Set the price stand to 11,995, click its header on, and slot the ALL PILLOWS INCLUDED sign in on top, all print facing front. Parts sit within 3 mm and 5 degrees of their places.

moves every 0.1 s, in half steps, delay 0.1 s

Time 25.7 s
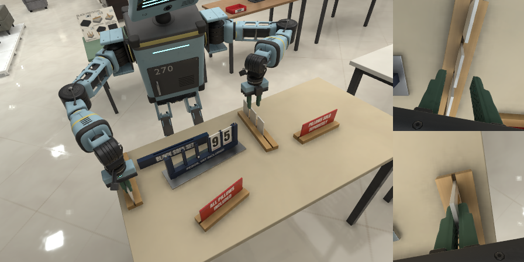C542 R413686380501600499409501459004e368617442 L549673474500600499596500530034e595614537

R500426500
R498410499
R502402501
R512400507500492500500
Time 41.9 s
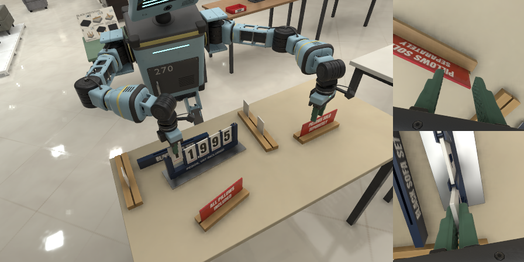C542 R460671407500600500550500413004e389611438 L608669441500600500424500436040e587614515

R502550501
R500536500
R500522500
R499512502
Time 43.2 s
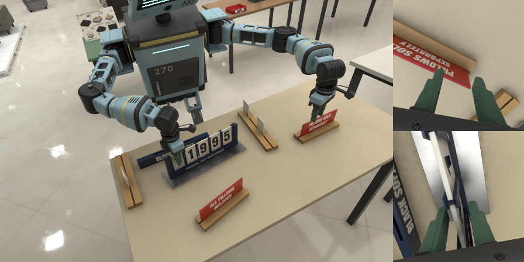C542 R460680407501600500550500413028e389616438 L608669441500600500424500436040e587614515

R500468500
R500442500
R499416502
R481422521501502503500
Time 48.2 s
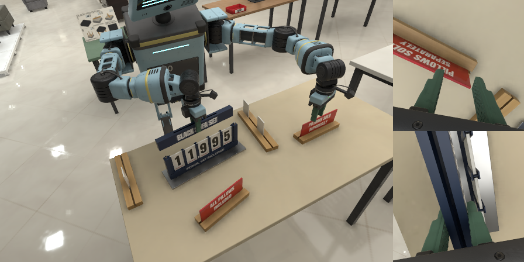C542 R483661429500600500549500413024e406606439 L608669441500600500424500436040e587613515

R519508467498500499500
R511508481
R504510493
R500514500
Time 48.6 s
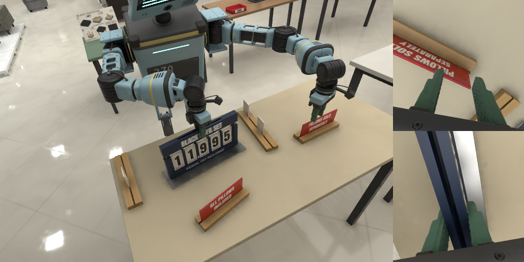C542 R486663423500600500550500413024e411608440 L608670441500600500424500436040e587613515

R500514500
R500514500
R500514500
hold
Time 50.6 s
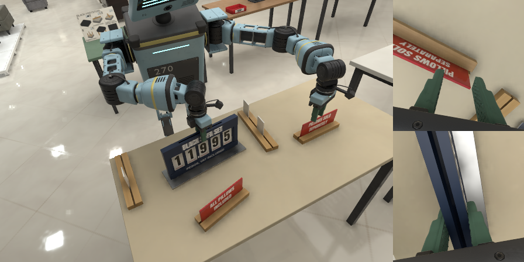C542 R486667423500600500550500413024e411610440 L608669441500600500424500436040e587613515

R500500500500498500530
hold
hold
hold
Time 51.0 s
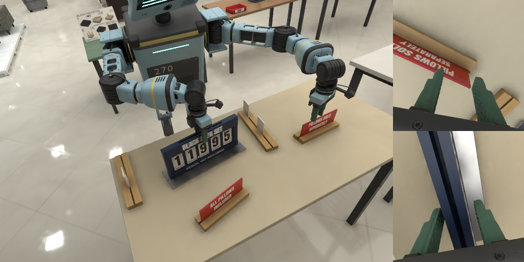C542 R486667423500600500550499414054e411610440 L608669441500600500424500436040e587613515

R500498500
R500486500
R500466500
R500442500
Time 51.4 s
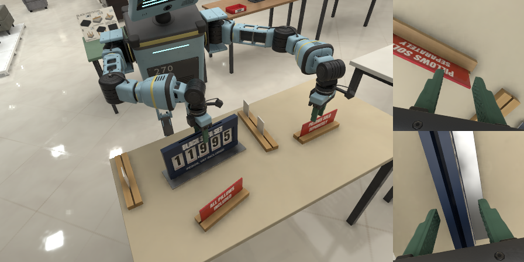C542 R486665423500600500551500414054e411609440 L608669441500600500424500436040e587613515

R500426500
R500434500
R501456503
R500480500
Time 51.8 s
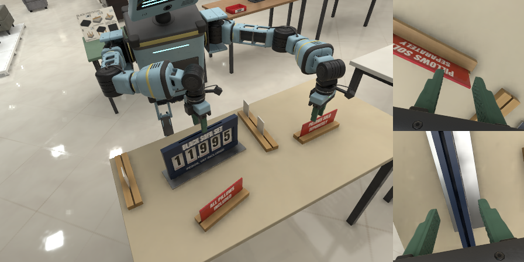C542 R486651423501600500551499414054e411602441 L608669441500600500424500436040e587613515

hold
R500500500
hold
B501500501
B509501507
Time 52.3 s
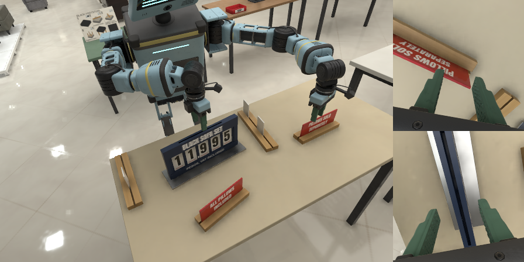C542 R487649423500600500551499414054e412601441 L608669441500600500424500435040e587613515

B524503518
B539505530
B549507538
B551507540
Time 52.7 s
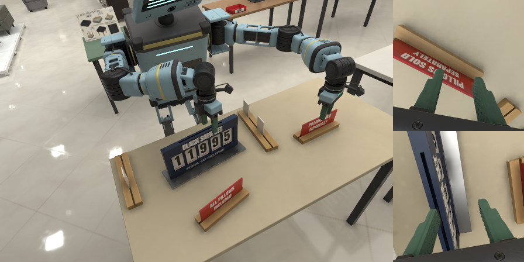C542 R499649415501600499556499417054e421601430 L619669441500600499428500431040e592613514

B547507537
B537505529
B523503518
hold
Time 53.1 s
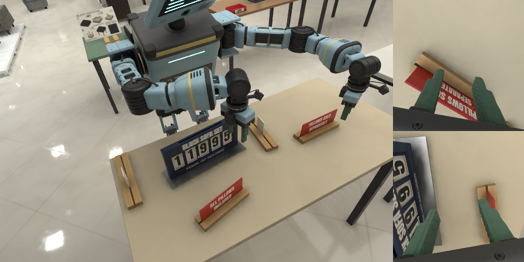C542 R522650402500600500565500424054e445601407 L639670440500600500436500423040e605613511

hold
R495494506
hold
hold
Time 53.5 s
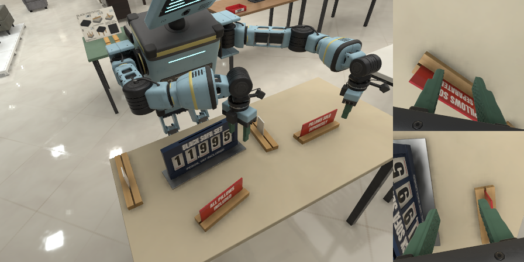C542 R521649403501600500565499424054e445601408 L637669442500600499436500423040e605613511

hold
hold
hold
hold
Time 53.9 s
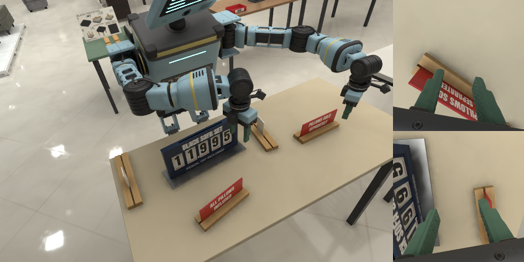C542 R521649403501600500565499424054e445601408 L638669441500600500436500423040e605613511

hold
R492506485500500500486
R482512469
R468524445500502500500
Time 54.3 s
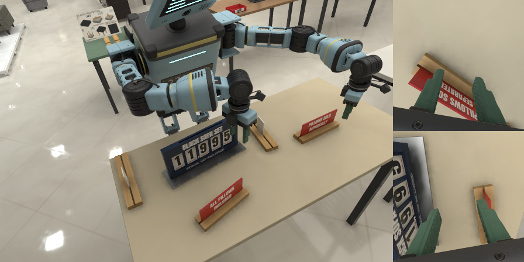C542 R520650400500600500565499424042e444601407 L638669441500600500436500423040e605613511

R455532423500504500500
R447538414
R445538410500502500500
R446538408500504500500
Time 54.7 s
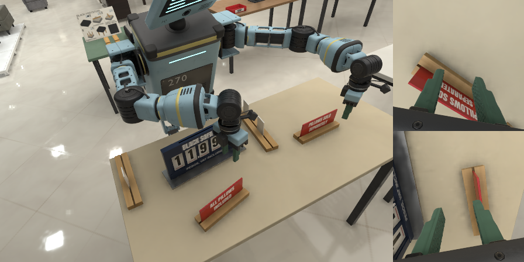C542 R510657384501600500563500422040e437605404 L638669441500600500436500423040e605613511

R446540408
R450544417500502500500
R456548427499504502500
R472546453
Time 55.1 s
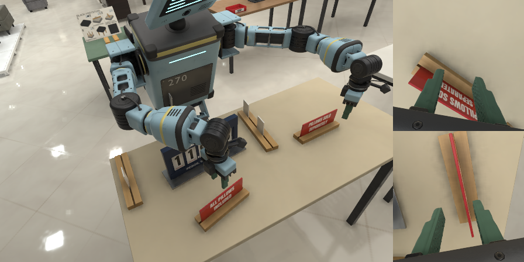C542 R498668363500600500561500420040e432611403 L638669441500600500436500423040e605613511

R490538481500500500500
R498522496
hold
hold
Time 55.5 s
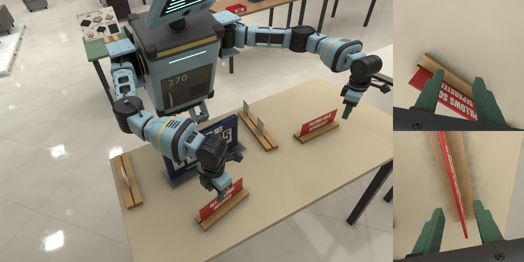C542 R496673360500600500561500420040e432614403 L638669441500600500436500423040e605613511

hold
R514510512
R528526523
R525550523
R515564513497500500500
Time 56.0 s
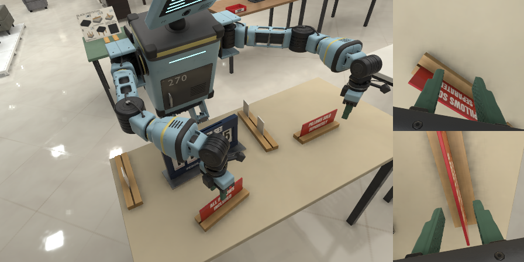C542 R499676362500600500561500420040e434615403 L638669441500600500436500423040e605613511

R506558505
R502540501500500500460
R500522500
hold
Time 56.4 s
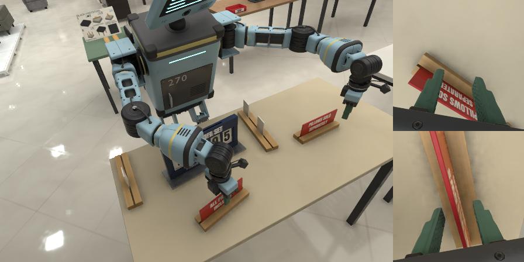C542 R501687364500600500560500420037e436621405 L638669441500600500436500423040e605613511

hold
hold
hold
R500496500
R500484500
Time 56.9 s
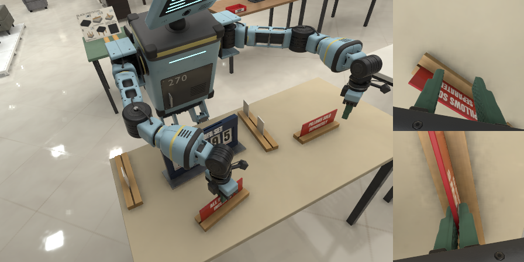C542 R501688364500600500561500420004e437622405 L638669441500600500436500423040e605613511

R500468503
R498448509
R495430519501502498500
R487422544
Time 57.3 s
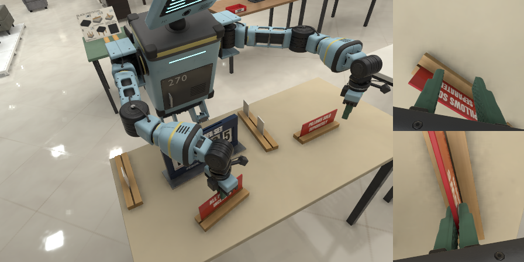C542 R501682365500600499561500420004e435618404 L638669441500600500436500423040e605613511

R481422570501504498500
R475424586501506498500
R473428592501506498500
R473430592503506500500e453460497
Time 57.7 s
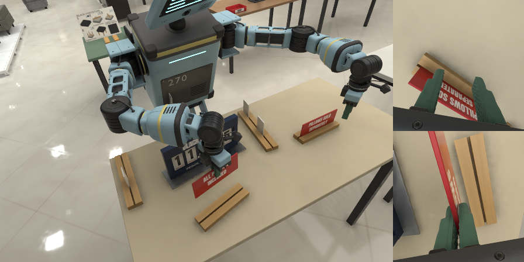C542 R497663381502600499558498418004e419608400 L638669441500600500436500423040e605613511

R474430593504506498500e462460499
R474430593504504498500e467462502
R474432593503504500500
R474428593503506500500
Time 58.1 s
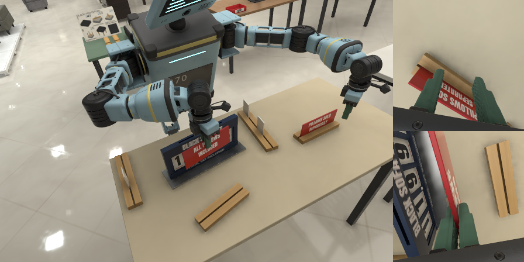C542 R491648401503600501555499416004e412600401 L638670441500600500436500423040e605613511

R473430595503506500500
R474432593501506498500
R477442587501506498500
R482486566
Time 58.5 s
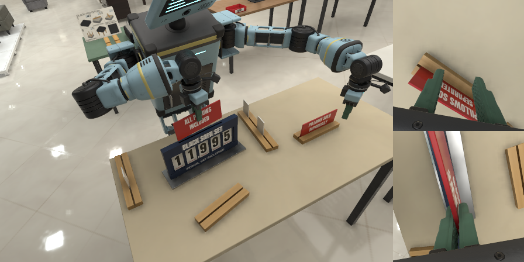C542 R486635419504600501551499414004e409594402 L638669441500600500436500423040e605613511

R491536539503502500500e497510497
R496552517e497524495
R499542504e498520496
R502522501
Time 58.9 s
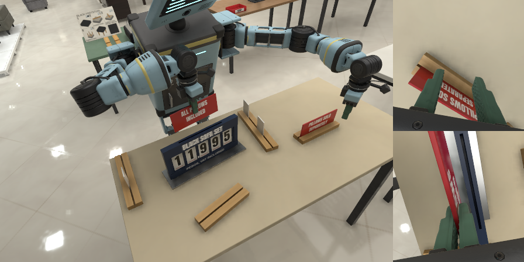C542 R483639429505600502549499413004e409595401 L638670441500600500436500423040e605614511

hold
R500500500
hold
hold
hold
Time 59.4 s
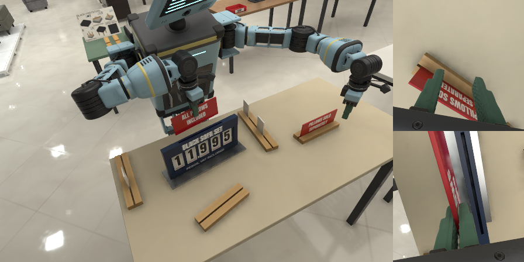C542 R483641429505600502549499413004e409595401 L638669441500600500436500423040e605614511

R507502488
R515506476
R519506471503500500500
R517506473
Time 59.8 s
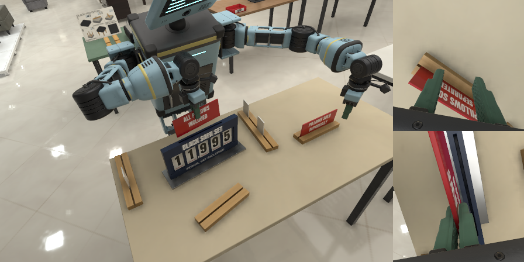C542 R486642425505600503549500413004e410597401 L638669441500600500436500423040e605614511

R511508483
R504510495
R500512500
R496514499
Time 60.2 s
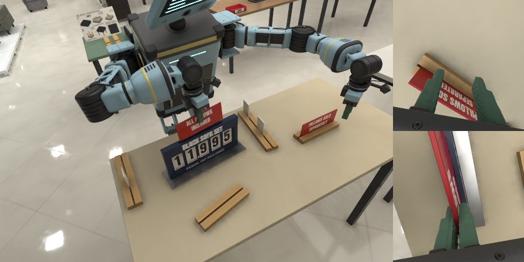C542 R487644423505600503549500413004e410598401 L638669441500600500436500423040e605614511

R493512496
R491508495499498502500
R494508498496498505500
R502510501495500509500
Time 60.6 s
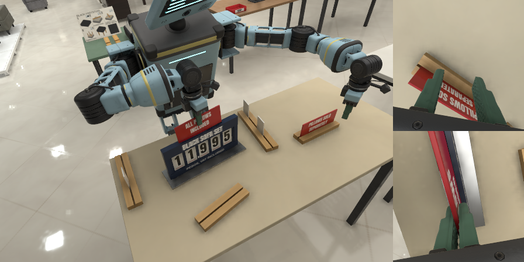C542 R486646422504600502550500413004e409599401 L638669441500600500436500423040e605614511

R504514501
R504514501
R502512501
R500510503
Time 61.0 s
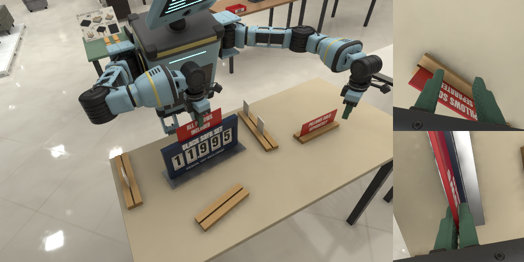C542 R486649423500600501550500413004e412600401 L638669441500600500436500423040e605614511

hold
R500504500
hold
hold
R500504500501500498530
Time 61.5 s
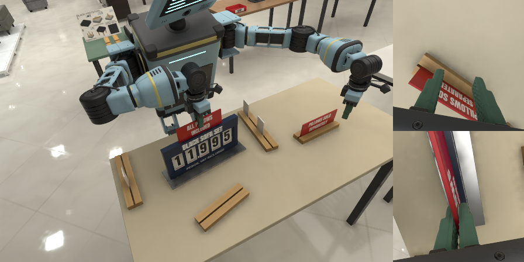C542 R486650423500600500550500413004e413600401 L638669441500600500436500423040e605614511

hold
hold
hold
hold
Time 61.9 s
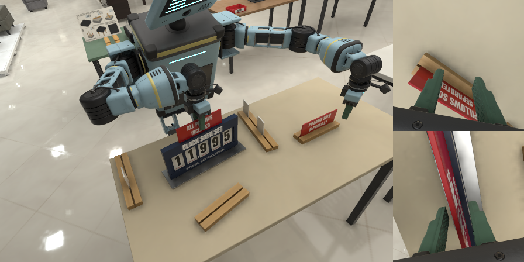C542 R486651423500600500550500413034e413601400 L638670441500600500436500423040e605614511

hold
R500490500
R500474500
R501452496
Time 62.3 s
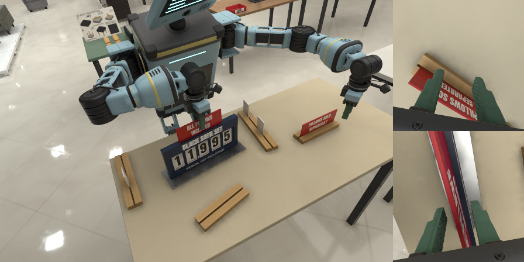C542 R486649423500600500550500413034e412600401 L638669441500600500436500423040e605614511

R503430490499500502500
R510430469e506458508
R517448439
R522470417
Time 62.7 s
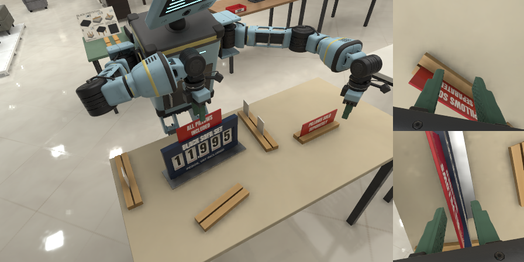C542 R488635418500600500550500413034e413593402 L638669441500600499436500423040e605613511

R526484407
R525486404
R524488405
R520490420
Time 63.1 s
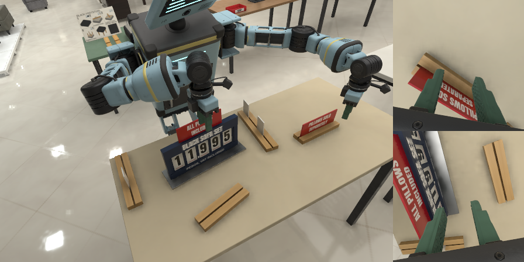C542 R494631395500600501550501413034e419592402 L638669441500600500436500423040e605613511

R516494440
R510498466
R504500485
hold
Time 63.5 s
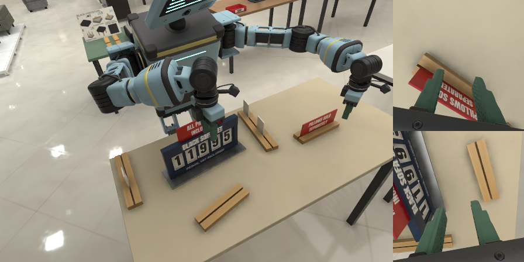C542 R496630387500600500550500413034e422592403 L638669441500600500436500423040e605613511

hold
hold
hold
hold
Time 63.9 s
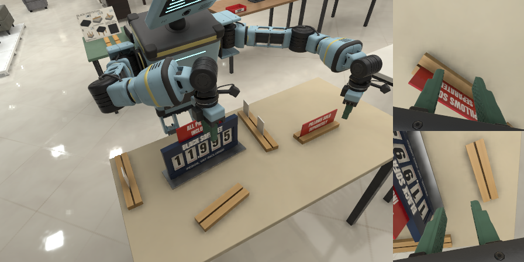C542 R496630386500600500550500413034e423592403 L638669441500600500436500423040e605613511

hold
hold
hold
hold
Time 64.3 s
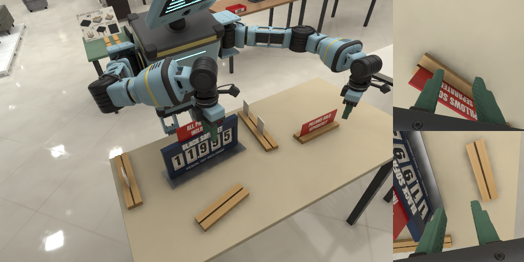C542 R496630386500600500550500413034e423592403 L638669441500600500436500423040e605613511

done
